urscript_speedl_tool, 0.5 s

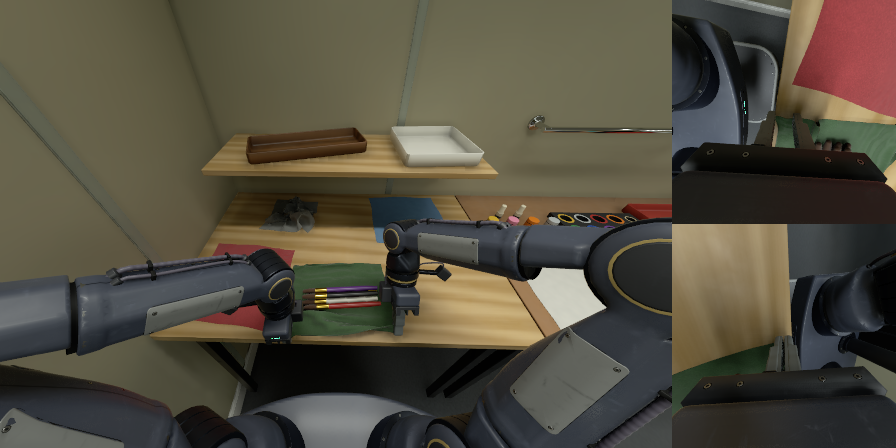R 143 530 224, 0 88 -47, 0 -47 -88, 2. L -114 536 220, 0 100 0, -6 0 100, 24. Base. Head 0 42. Camera 550, 0 67 74, 100 0 0

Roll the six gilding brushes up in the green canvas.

speedl(in_tool([0.000, 0.000, 0.000, 0.00, 0.00, 0.00]), a=5) # right
rq_move(245) # right
speedl(in_tool([0.000, 0.006, 0.000, 0.00, 0.00, 0.00]), a=5) # left
rq_move(199) # left
set_base([0.000, 0.000, 0.000])
set_head([0.00, 0.00])
